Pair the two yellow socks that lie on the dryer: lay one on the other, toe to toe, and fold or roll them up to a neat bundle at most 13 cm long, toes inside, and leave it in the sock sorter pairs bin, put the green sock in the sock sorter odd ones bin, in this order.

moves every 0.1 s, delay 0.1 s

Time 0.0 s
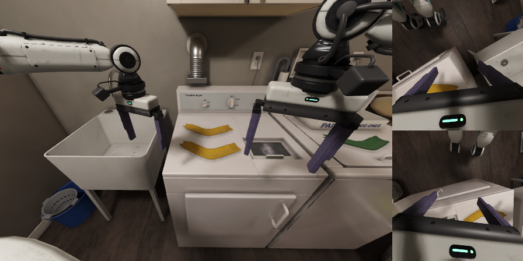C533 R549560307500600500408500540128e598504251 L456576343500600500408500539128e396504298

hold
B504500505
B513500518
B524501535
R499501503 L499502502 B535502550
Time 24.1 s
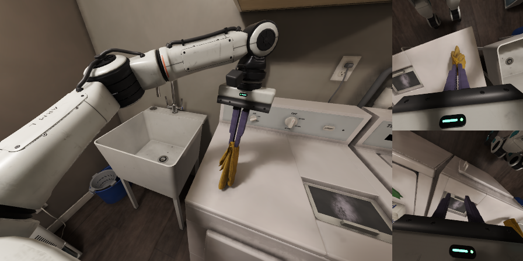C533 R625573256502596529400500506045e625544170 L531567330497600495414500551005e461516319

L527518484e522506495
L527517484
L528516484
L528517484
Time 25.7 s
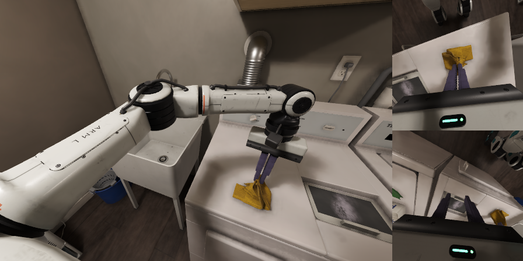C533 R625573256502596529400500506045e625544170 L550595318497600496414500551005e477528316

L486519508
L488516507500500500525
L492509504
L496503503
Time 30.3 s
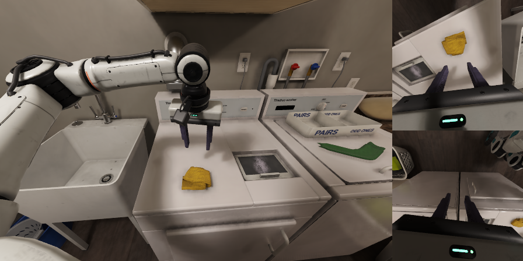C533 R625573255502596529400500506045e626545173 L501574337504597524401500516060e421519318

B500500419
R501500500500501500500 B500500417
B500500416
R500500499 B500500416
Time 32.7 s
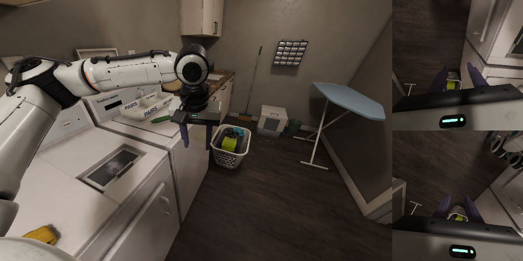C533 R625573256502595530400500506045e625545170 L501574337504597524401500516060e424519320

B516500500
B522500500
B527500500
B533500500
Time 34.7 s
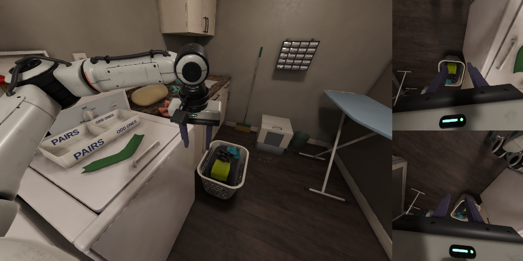C533 R625573256502596530400500506045e623545166 L501574337504597524401500516060e422519316

B572500500
B570500500
B568500500
B566500501
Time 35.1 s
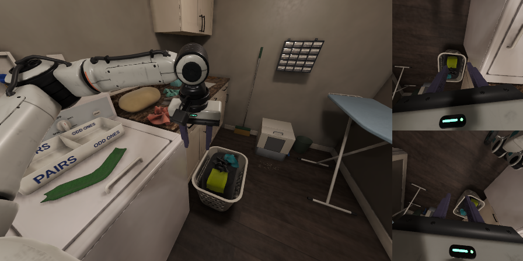C533 R625573256502596529400500506045e623545166 L501574337504597524401500516060e422519316

B563500501
B560500500
B556500500
B552500500
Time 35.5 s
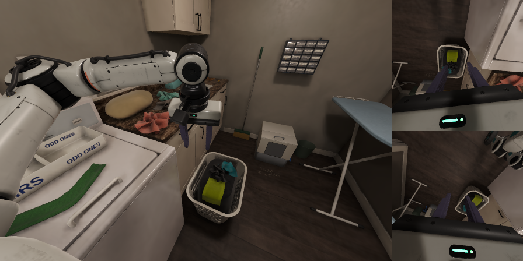C533 R625573256502596529400500506045e623544167 L501574337504597524401500516060e422519317

B548500500
B543500500
B538500501
B533500501
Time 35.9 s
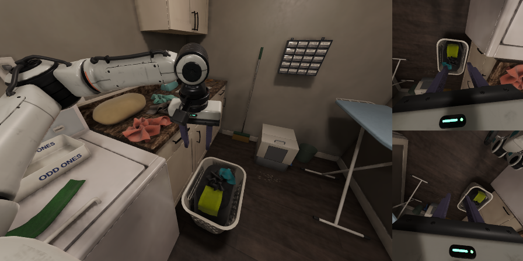C533 R625573256502596529400500506045e624544167 L501574337504597524401500516060e423519318

B528500500
B523500500
B517500500
B511500500
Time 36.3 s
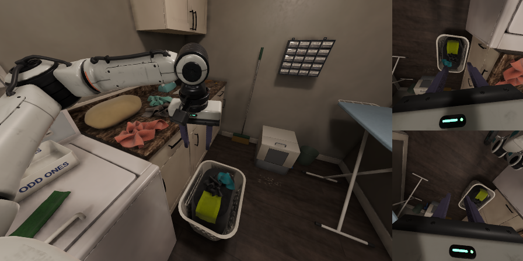C533 R625573256502596529400500506045e624544169 L501574337504597524401500516060e423519319

B505500500
B501500502
B500500508
B500500516
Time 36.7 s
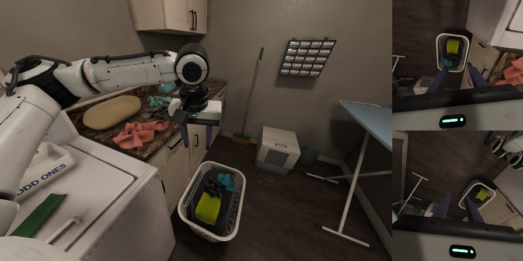C533 R625573256502596529400500506045e625545169 L501574337504597524401500516060e424519320

B500500523
R499500501 L499500500500499500500 B500500530
L499500500 B500500537
B500500544
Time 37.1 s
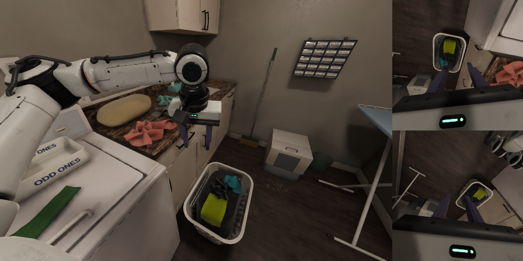C533 R625573256502596530400500506045e624544168 L501574337504597524401500516060e425519321

B500500550
L499500500 B500500555
R500500501 B500500560
B500500566
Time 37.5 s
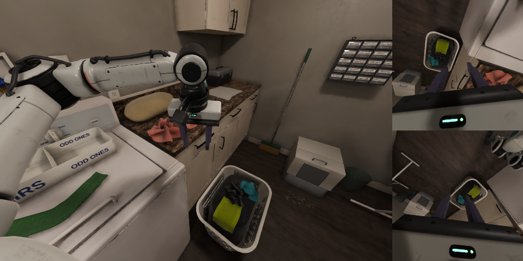C533 R625573256502596529400500506045e624544167 L500574337504597524401500516060e426519321

B500500570
B500500574
B500500577
B500500580
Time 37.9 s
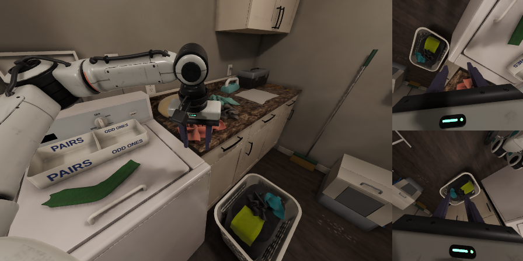C533 R625573256502596529400500506045e623544166 L500574337504597524401500516060e427519322

L499500500 B500500582
B500500583
B500500583
B500500583
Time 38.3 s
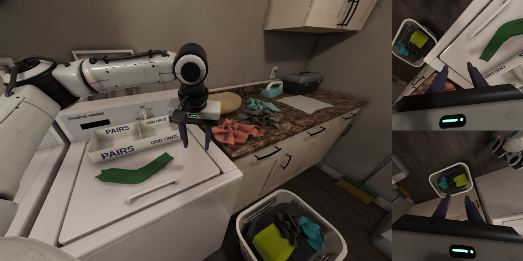C533 R625573256502596529400500506045e623544166 L500574337504597524401500516060e427519322

B500500583
B500500582
B500500580
B500500577
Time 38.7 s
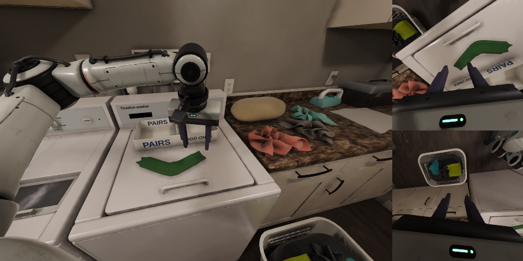C533 R625573256502596529400500506045e624544166 L500574337504597524401500516060e426519322

B500500574
B500500570
B500500566
L501500500 B500500561
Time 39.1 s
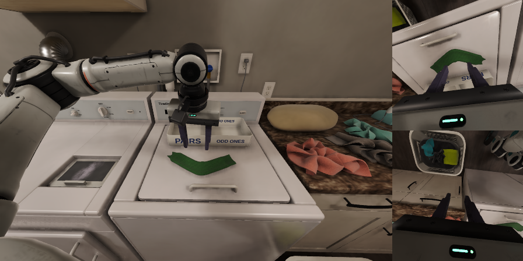C533 R625573256502596529400500506045e624544167 L500574337504597524401500516060e426519321

B500500555
B500500549
B500500543
R500500499 B500500537
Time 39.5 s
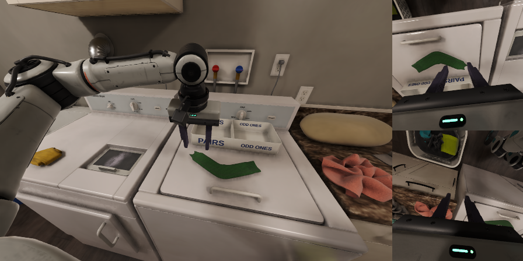C533 R625573256502596529400500506045e624544168 L501574337504597524401500516060e425519321

B500500530
B500500523
L501500500 B500500516
R501500499 B500500508
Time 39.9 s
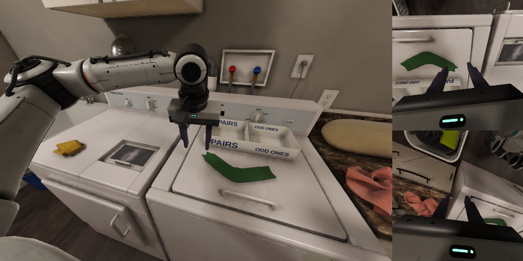C533 R625573256502596529400500506045e625544169 L501574337504597524401500516060e424519320

L501500500
hold
hold
hold
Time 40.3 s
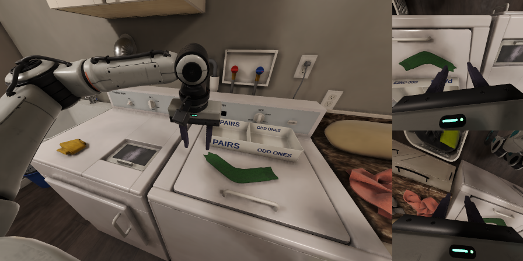C533 R625573256502596529400500506045e625545170 L501574337504597524401500516060e424519320

L488501503500497500525
L474502507501494500500
L459504511502490501500
L450505513502488501500
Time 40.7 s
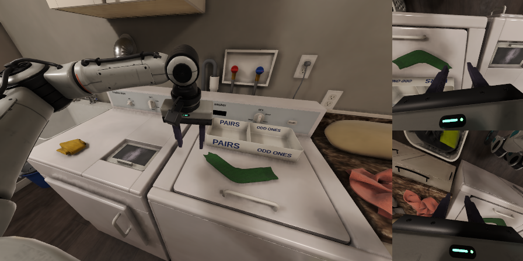C533 R625573256502596530400500506045e625545170 L493575339502597525400500509069e419520319

L445505513502487501500
L444505514502487502500e461509481
L444505514501487502500e463509479
L445505514502487501500e466512478
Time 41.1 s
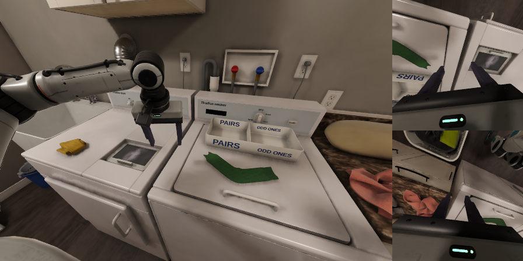C533 R625573256501596530400500506045e625545170 L470577345495596528401498490085e402524312

L445505514502486501500e470512478
L445505514502486502525
L444505514502487502500
L444505513502487502500
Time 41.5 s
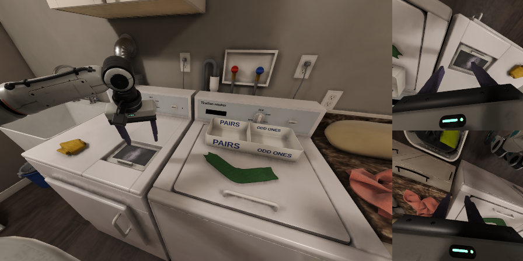C533 R625573256502596530400500506045e625545170 L446579351488595529405497470085e388530302

L444505514502486502500
L445505514502486502500
L445505514502487501500
L445505513502487501500
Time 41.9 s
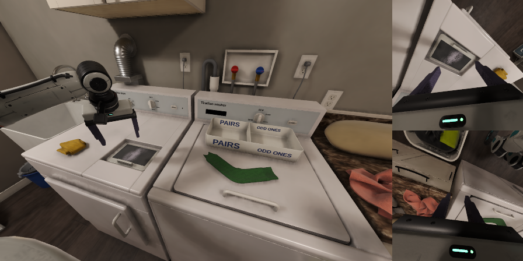C533 R625573256502596530400500506045e625545170 L421582357481594528413497451110e379536292

L444505513502487502500
L445504513503487502500
L445504513503486502500
L445505513502486502515
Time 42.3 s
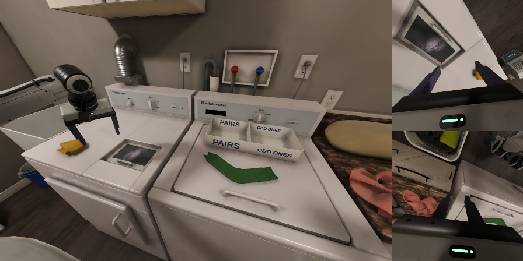C533 R625573256502596530400500506045e625545170 L397584363474593526424497435110e374539285

L445505514502487502500
L445505514503487501500
L445504513503487501500
L445505513502487502500
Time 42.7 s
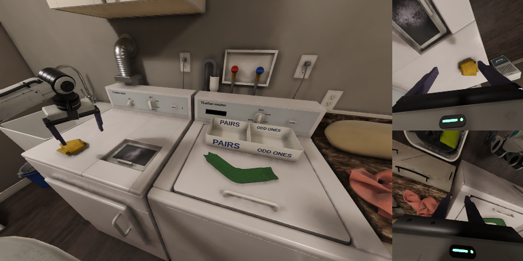C533 R625573256502596530400500506045e625545170 L372586368468592523439498421125e373540282

L447505514502487502500
L451504513503488502500
L461503510503490502500
L473502508502493501500
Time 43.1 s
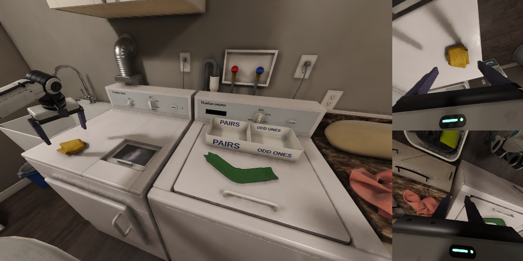C533 R625573256502596530400500506045e625545169 L350588373462591518455499411125e375539286

L487500505
L496499502
L500499501
hold
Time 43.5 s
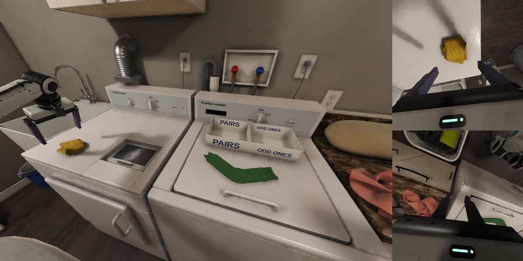C533 R625573256502596530400500506045e625545170 L344588375461590518459500409125e377539289

hold
hold
hold
L501501501
hold
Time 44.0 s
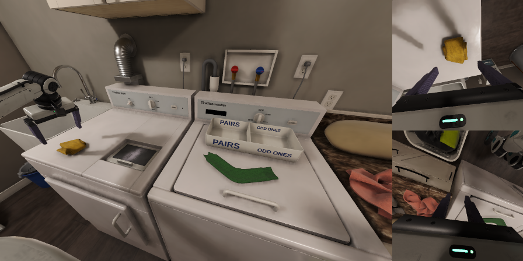C533 R625573256502596530400500506045e625545170 L345588375461590518459500409125e377539289

hold
hold
R491501508501500500500 L501511500
R481502517502501500500 L503522501
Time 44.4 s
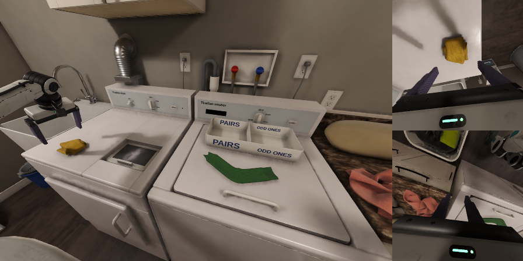C533 R625573256502595530400500506045e625545170 L345589375461590518459500409125e377539289

R472504526503502499500 L502529501
R466505532503502499500 L502529501500501500500
R462505535504502500500 L501527500
R460504537505502500500 L501524500
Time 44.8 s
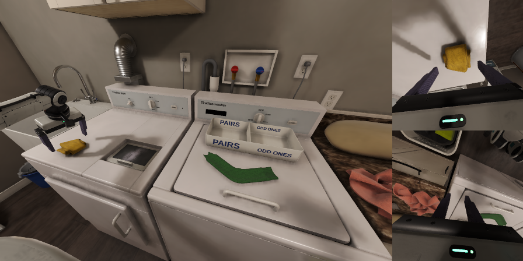C533 R612575268504594533400501508045e627537175 L346601375461590518458500409125e376540288

R460504537505502500500 L500521500
R461504537504502500500 L500518500500500500460
R461504537505502500500 L500510500
R461504537505502500500 L501502500500500500460
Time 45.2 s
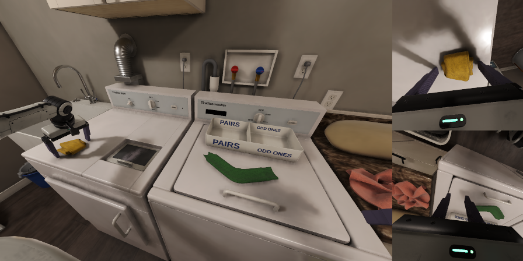C533 R595577284506592538401501512045e628522190 L346609375460590518458500409125e376542288

R460504537505502500500e489471548
R460504537505502500500e484472549 L500503500500500499460
R461504537505502500500e481477550 L499502500500500499460
R461504538505502500500e478482551 L500502502500500500490
